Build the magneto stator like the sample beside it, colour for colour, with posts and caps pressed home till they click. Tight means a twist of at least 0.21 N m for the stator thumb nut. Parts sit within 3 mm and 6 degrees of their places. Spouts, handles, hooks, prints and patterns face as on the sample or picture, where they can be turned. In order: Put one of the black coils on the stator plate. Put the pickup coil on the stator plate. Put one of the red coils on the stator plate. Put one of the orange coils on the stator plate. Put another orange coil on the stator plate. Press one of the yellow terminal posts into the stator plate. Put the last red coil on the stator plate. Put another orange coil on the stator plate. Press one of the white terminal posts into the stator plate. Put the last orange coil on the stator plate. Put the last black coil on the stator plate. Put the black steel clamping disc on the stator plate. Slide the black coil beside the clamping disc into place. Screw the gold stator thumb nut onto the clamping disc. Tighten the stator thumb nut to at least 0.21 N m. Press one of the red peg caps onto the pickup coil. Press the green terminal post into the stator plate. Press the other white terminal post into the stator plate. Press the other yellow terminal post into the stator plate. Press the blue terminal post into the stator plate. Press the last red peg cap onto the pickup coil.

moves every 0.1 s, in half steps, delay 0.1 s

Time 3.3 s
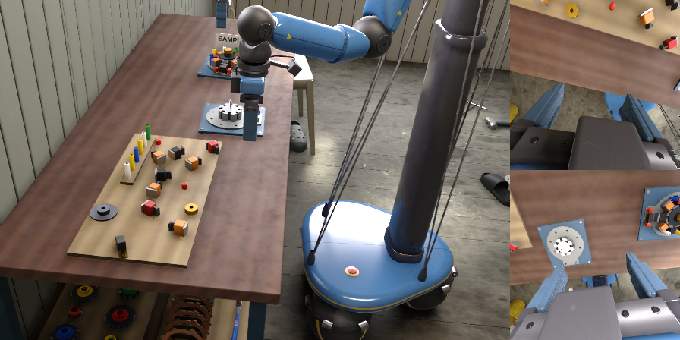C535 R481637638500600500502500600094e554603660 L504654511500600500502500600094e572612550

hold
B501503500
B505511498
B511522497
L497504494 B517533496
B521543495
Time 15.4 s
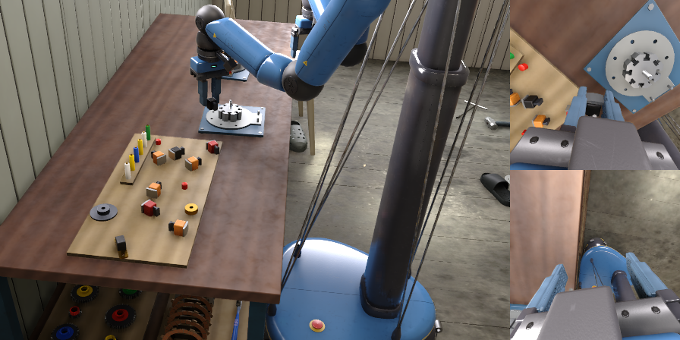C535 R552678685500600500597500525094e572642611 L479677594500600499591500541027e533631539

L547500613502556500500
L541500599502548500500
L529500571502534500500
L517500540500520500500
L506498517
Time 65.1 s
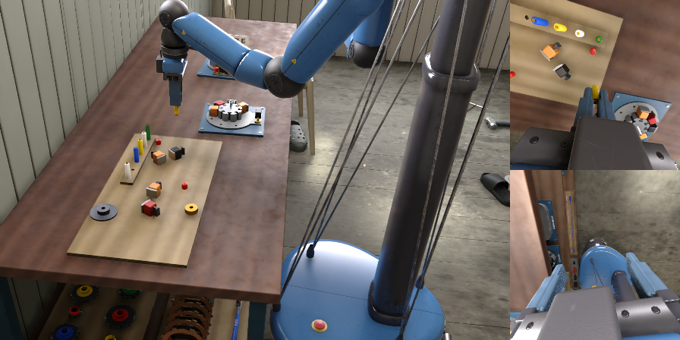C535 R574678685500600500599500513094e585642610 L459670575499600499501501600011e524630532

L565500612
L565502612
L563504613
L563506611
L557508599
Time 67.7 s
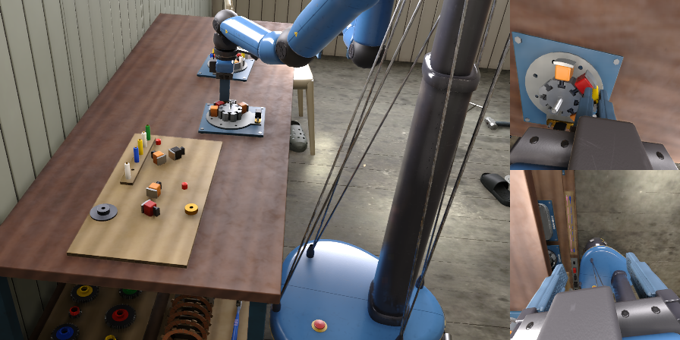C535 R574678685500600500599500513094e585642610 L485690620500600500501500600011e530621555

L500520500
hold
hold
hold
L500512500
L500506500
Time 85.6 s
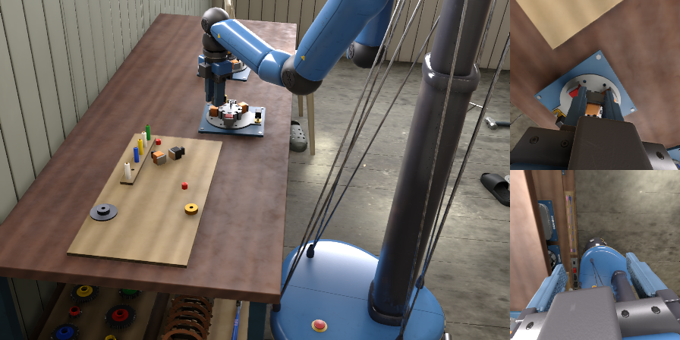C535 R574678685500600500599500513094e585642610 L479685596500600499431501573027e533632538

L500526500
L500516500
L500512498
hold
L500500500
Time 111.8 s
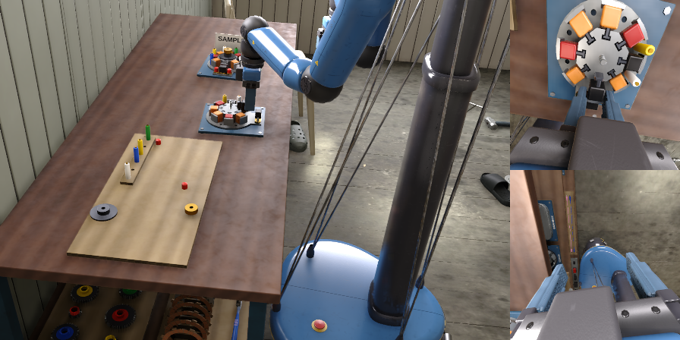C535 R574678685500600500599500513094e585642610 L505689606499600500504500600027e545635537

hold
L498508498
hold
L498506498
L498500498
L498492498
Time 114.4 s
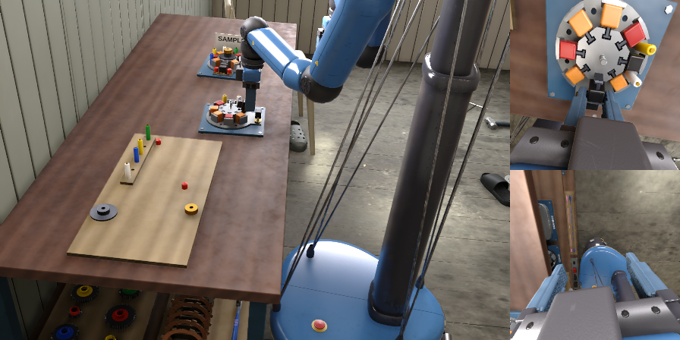C535 R574678685500600500599500513094e585642610 L505690606500600500504500600027e545635537

L500508500
hold
hold
hold
L500498500
L500492500
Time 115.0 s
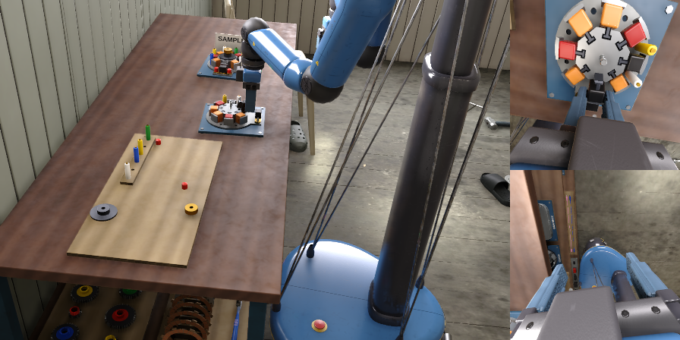C535 R574678685500600500599500513094e585642610 L505690606499600500504500600027e545636537

L504492499
L508496499
L506502499
L502506500
L500508500
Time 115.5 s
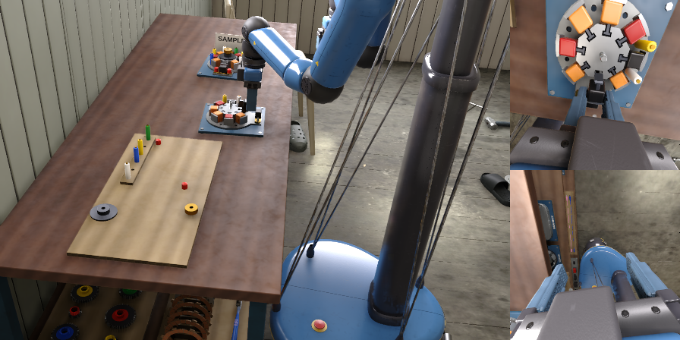C535 R574678685500600500599500513094e585642610 L506690606500600500504500600027e545636537

L500508500
hold
hold
hold
L500508500
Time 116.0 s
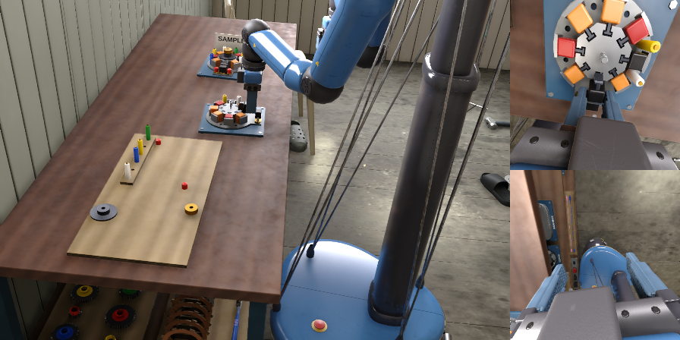C535 R574678685500600500599500513094e585642610 L506691606500600500504500600027e546636536

L500518500
L500520500
L500518500500500498510
L500516502500500498507
hold
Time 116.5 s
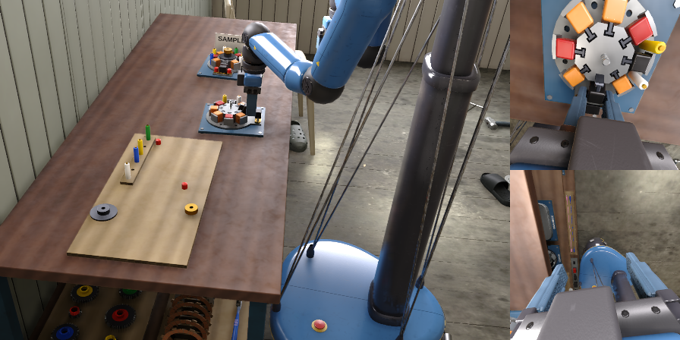C535 R574678685500600500599500513094e585642609 L506693606499600500504500600027e545635537

hold
hold
L500504500
hold
hold
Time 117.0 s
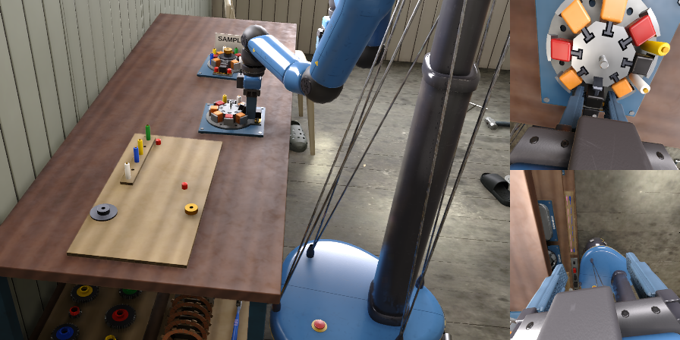C535 R574678685500600500599500513094e585642610 L506696606500600500504500600034e545636537

hold
hold
hold
L500484502
L500466500
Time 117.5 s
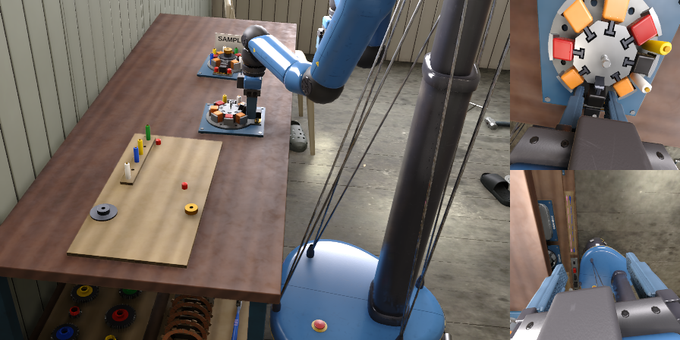C535 R574678685500600500599500513094e585642610 L506695606500600500504500600034e545636537

L500446498
L497434492500498500508
L480444470
L458464441
L440482411
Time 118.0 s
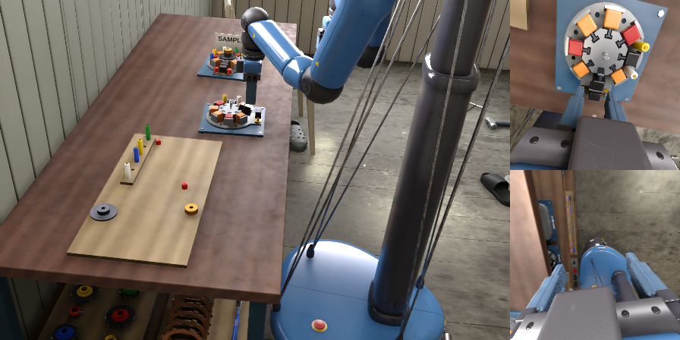C535 R574678685500600500599500513094e585642610 L503681602500600500503500600034e545636534

L430492394
L425498387
L422500385
L422500385
L425502387
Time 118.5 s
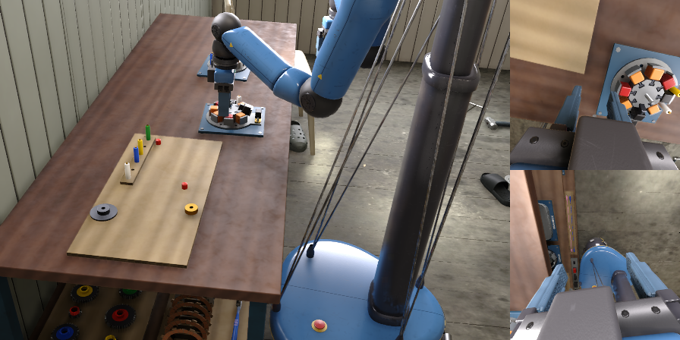C535 R574678685500600500599500513094e585642610 L483679572500600501503499600042e543639522

L423504387498498500500
L420504385
L420504385
L422506385498500502500
L423508387
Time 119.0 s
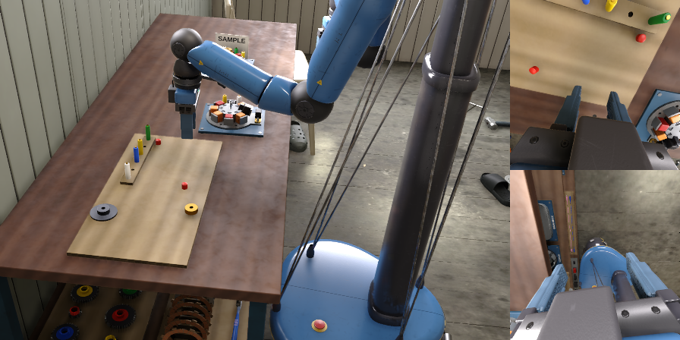C535 R574678685500600500599500513094e585642610 L462680541501600501503499600042e534638515

L421508387
L420510385
L421514387498498500500
L423522387
L425528389
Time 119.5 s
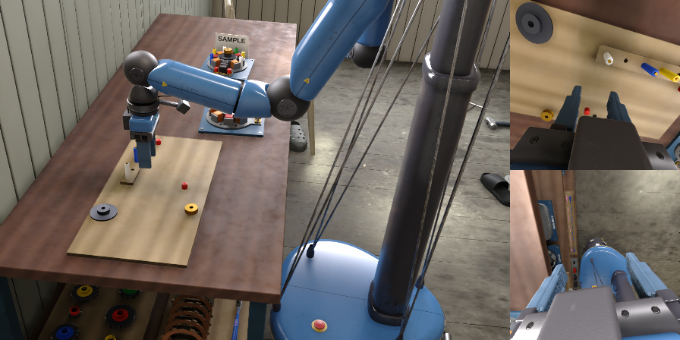C535 R574678685500600500599500513094e585642610 L440683510501600500502500600042e518631507

L430528400
L440524415
L458516439
L473510463
L486504486
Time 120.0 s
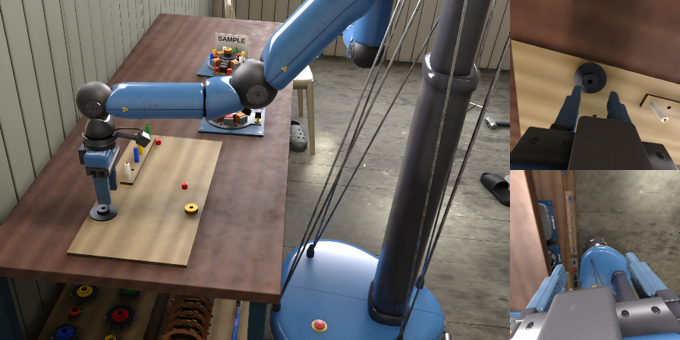C535 R574678685500600500599500513094e585642610 L425690487501600500502500600042e503620498

hold
hold
hold
L500508500
L500518500
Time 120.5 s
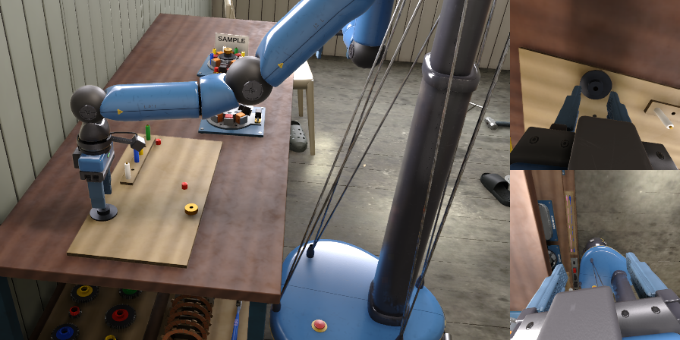C535 R574678685500600500599500513094e585642610 L424690487500600500502500600042e503619498

L500528502
L500534502
L500528500
L500516500
L500506500
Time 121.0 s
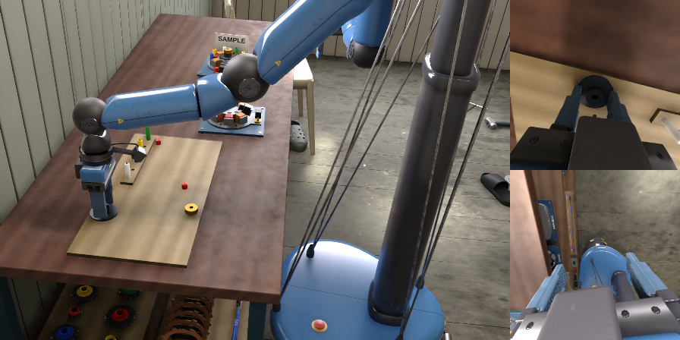C535 R574678685500600500599500513094e585642610 L424697487500600500502500600042e501618498

hold
hold
L500500500500500500460
L500500500500500500460
L500498500500500500460
hold
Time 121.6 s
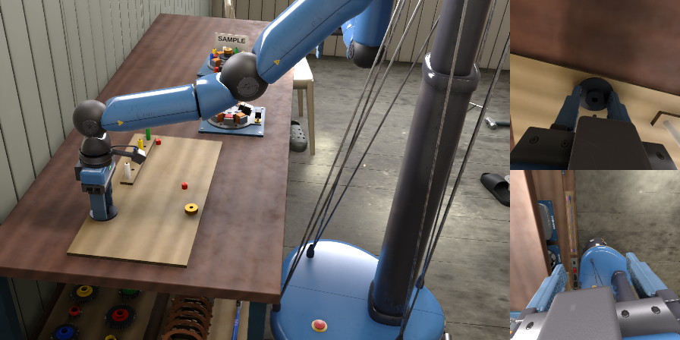C535 R574678685500600500599500513094e585642610 L424698487500600500502500600032e500618498

L502500500500500500468
hold
hold
L500500500
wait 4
L500486500
L503470504
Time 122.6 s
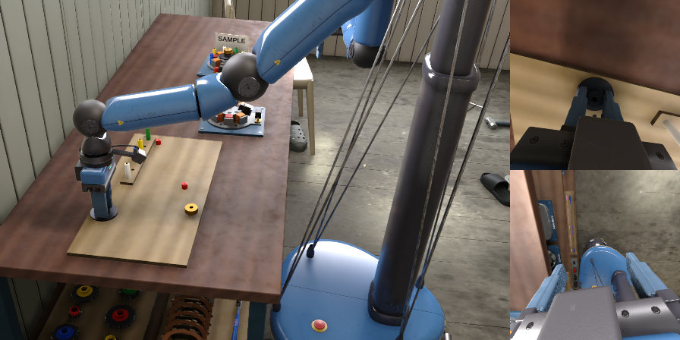C535 R574678685500600500599500513094e585642610 L424698487500600500502500600026e501618498

L511456521
L526450545
L542450575
L553456600
L561464613
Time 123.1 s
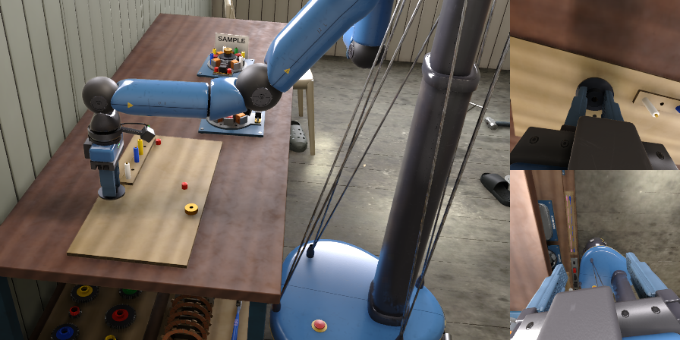C535 R574678685500600500599500513094e585642610 L431686499500600499502501600026e513628505

L563468615
L563478615
L562488617
L564492619
L564492619
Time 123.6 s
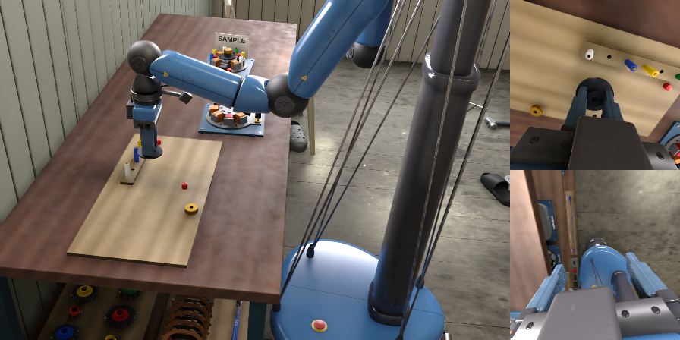C535 R574678685500600500599500513094e585642610 L448680531500600499502501600026e527635515

L564494619502498500500
L564494619
L564496619
L564498619
L564500619
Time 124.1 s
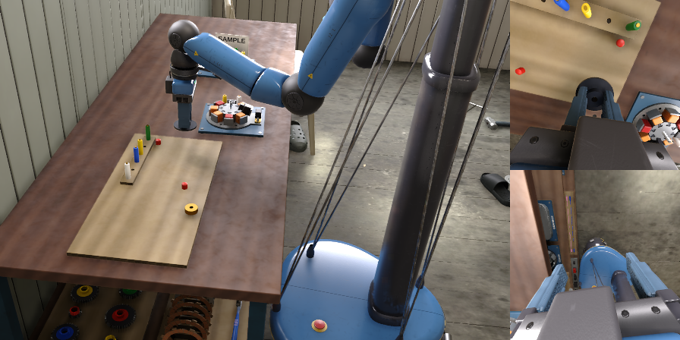C535 R574678685500600500599500513094e585642610 L466678563500600499501501600026e534636524

L564500619
L564500619
L562502617
L554504606
L548506590
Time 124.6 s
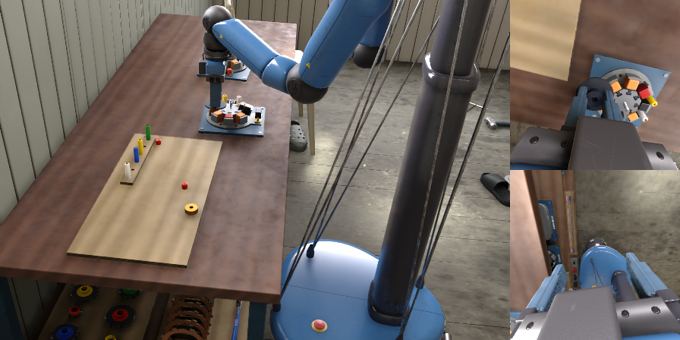C535 R574678685500600500599500513094e585642610 L483679594500600499501501600026e536633537

L535506564
L521504538
L508502517
hold
hold
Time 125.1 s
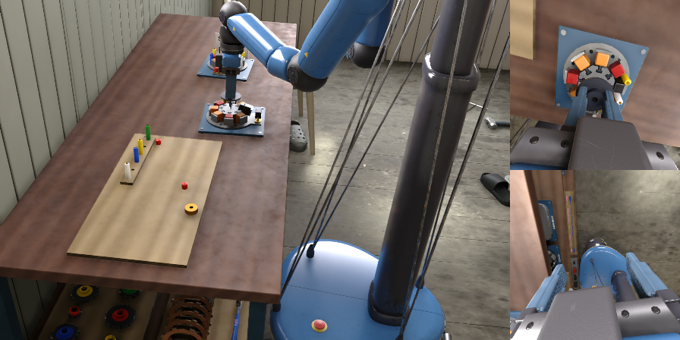C535 R574678685500600500599500513094e585642610 L490680606500600500501500600026e537631542

hold
L500508502
L500516502
L502516500
L500512500
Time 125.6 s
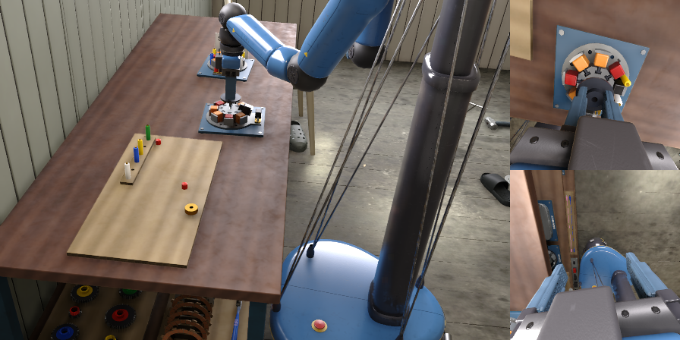C535 R574678685500600500599500513094e585642610 L490682607500600500501500600026e537631542

L500510500
L500508500
L500506500
hold
hold
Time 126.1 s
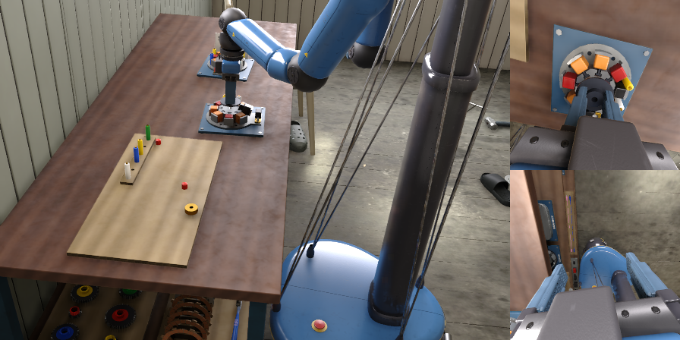C535 R574678685500600500599500513094e585642610 L490685607500600500501500600026e537631542

hold
L500510500
L500522500
L502524500
L500528498500500500512
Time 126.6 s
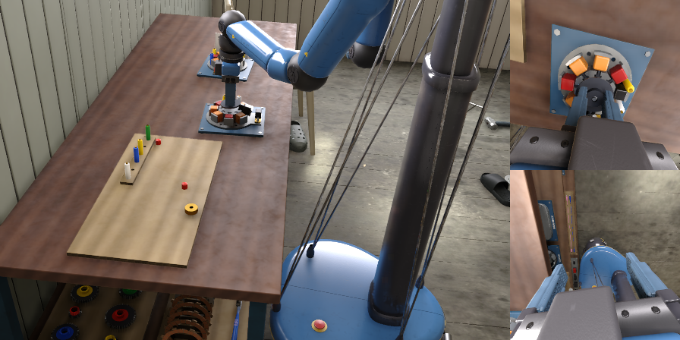C535 R574678685500600500599500513094e585642610 L490686607500600500501500600026e537631542

L500530498
hold
hold
hold
hold
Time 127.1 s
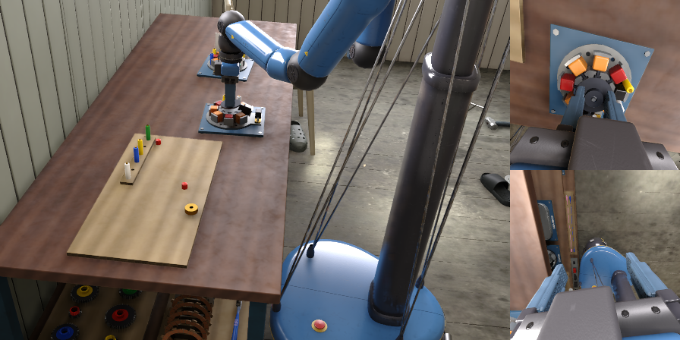C535 R575678685500600500599500513094e585642609 L490686607501600500501500600036e536631543

hold
hold
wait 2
L502522498
L502514498
L500506498
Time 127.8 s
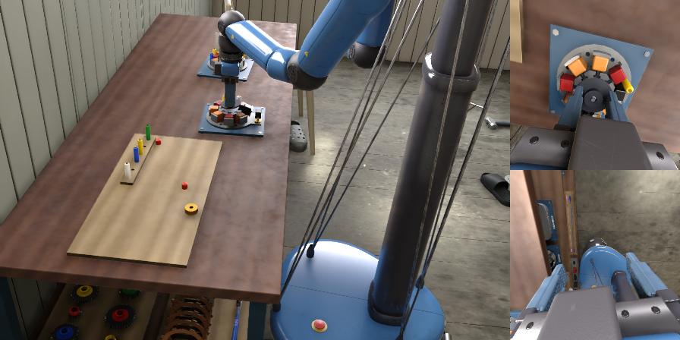C535 R574678685500600500599500513094e585642610 L490687607501600500501500600037e536631543

L500500500
L500498500
L500498500500500502500
hold
hold
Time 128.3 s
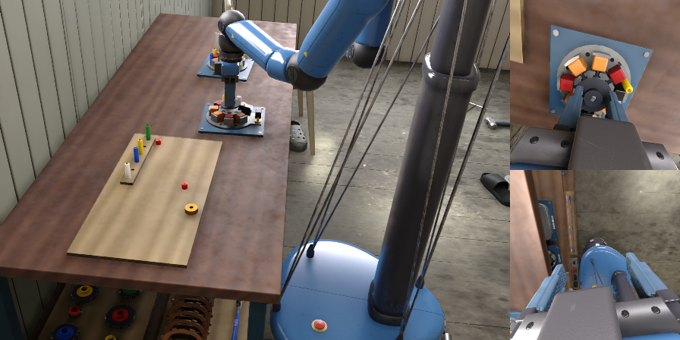C535 R574678685500600500599500513094e585642610 L490686607500600500501500600038e537631543

L516498498501502504500
L532496498501502508500
L540494497499502510500
L540494497499502510500
L538500497501502508500
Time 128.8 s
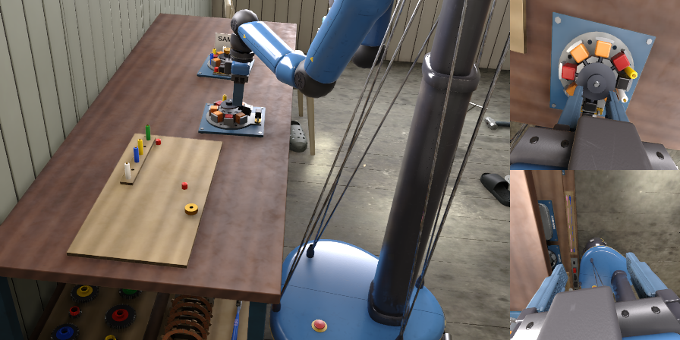C535 R574678685500600500599500513094e585642610 L497685606493600500502500600038e543634539

L538506497501502508500
L538508497499502508500
L536508497499502508500
L520508499
L506510499500500502500
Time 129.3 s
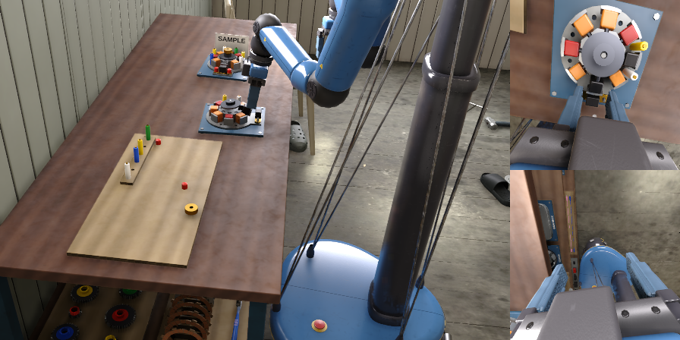C535 R574678685500600500599500513094e585642610 L506687606486599500504501600038e549637534

L498514500
L498518500
L496520501
L496518501
L498514500
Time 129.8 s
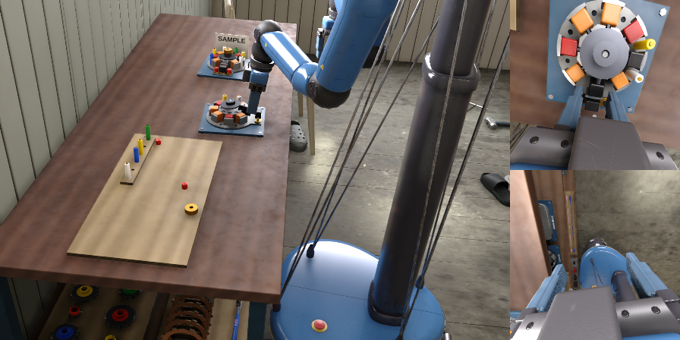C535 R574678685500600500599500513094e585642610 L506692606486599500504501600038e549637534

L498510500
L500506500
hold
hold
L500500500500500500462
hold
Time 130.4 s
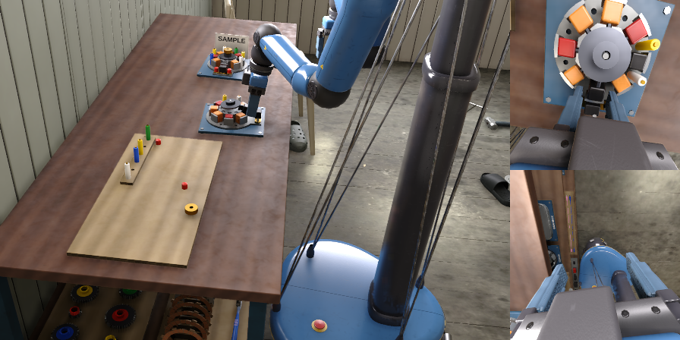C535 R574678685500600500599500513094e585642610 L506693606486599500504501600038e549637534

hold
hold
hold
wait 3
L500498500500500498500
L498496500501500494500
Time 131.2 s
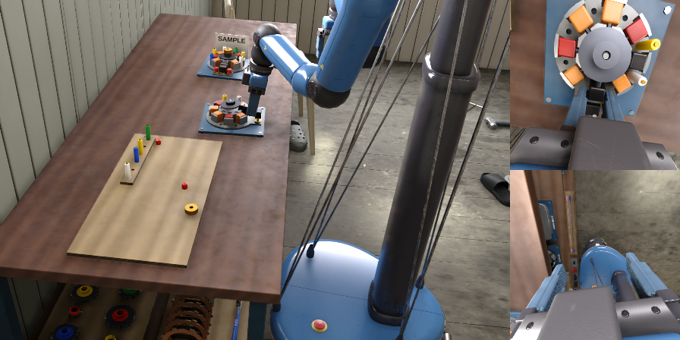C535 R574678685500600500599500513094e585642610 L506693606487599500504501600027e549637534

L498496500501500492500
L498494500499500490500
L496494501498500488500
L496494499501500490500
L496494501501500494500
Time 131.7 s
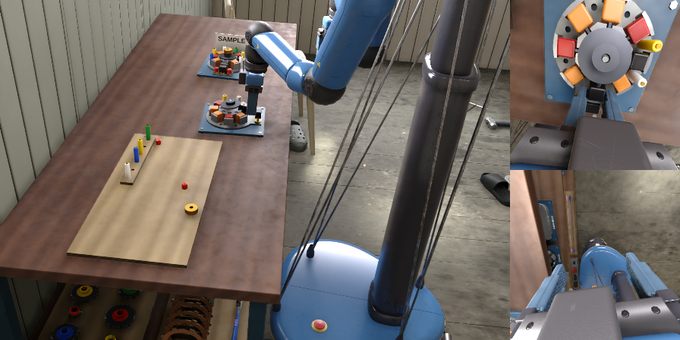C535 R574678685500600500599500513094e585642610 L506692606497600500504500600027e546636536

L496494501499500496500
L496496501500500498500
hold
hold
L496500499
L496504499
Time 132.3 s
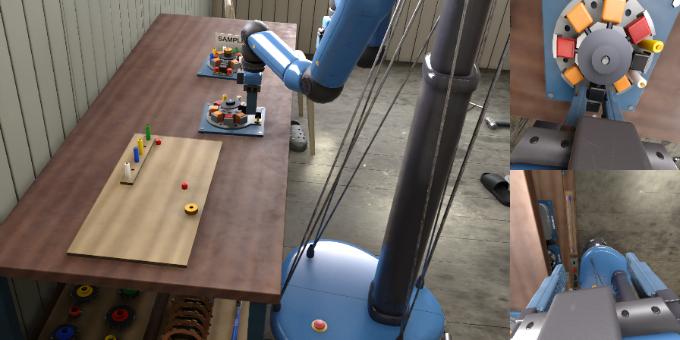C535 R574678685500600500599500513094e585642610 L506692606500600500505500600027e545636537

L498508500
L498508500
L498504500
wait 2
L498506500
L500508500500498500500
L500512500
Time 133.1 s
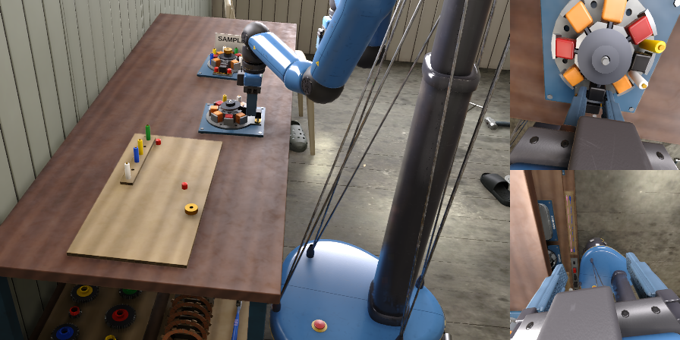C535 R574678685500600500599500513094e585642610 L506693606500600500505500600027e545636537

L500516500
hold
hold
L500508500
L500502500
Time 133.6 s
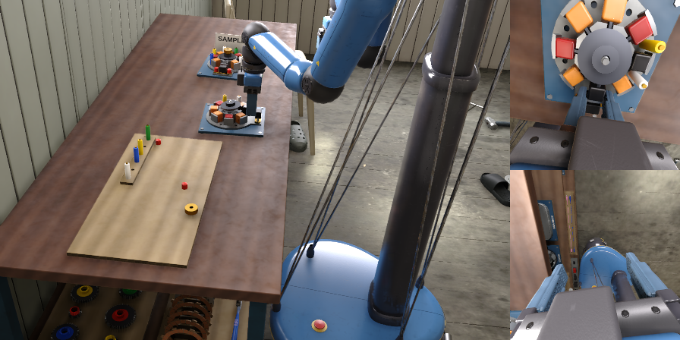C535 R574678685500600500599500513094e585642609 L506693606500600500505500600027e545636537

L500498500499498494500
L500496500500500488500
L500494500500500486500
L500492500500500486500
L500498500
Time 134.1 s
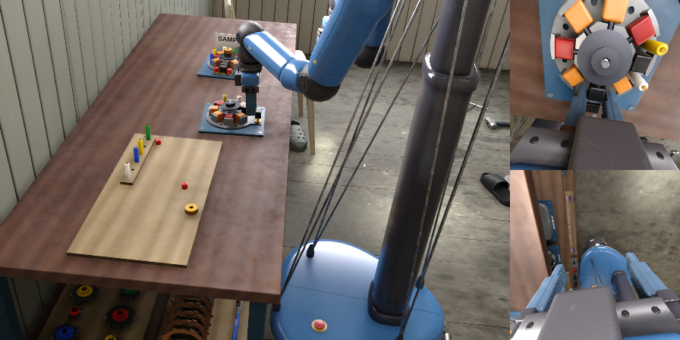C535 R574678685500600500599500513094e585642610 L506693606509600499504500600027e542634539

L500506500
L500508500
L500508500
hold
hold
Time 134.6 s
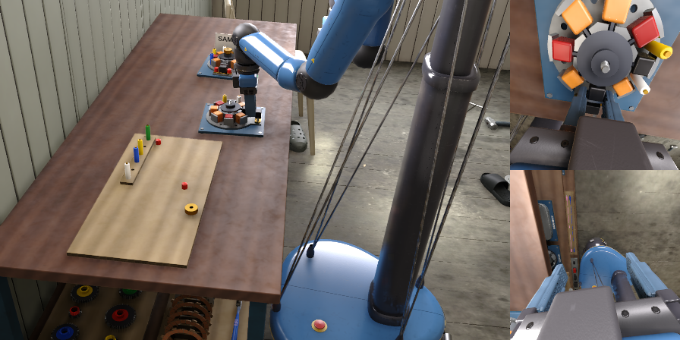C535 R574678685500600500599500513094e585642610 L506694606511599499504500600027e542634539

hold
L500502500
L500504500
hold
L500500500
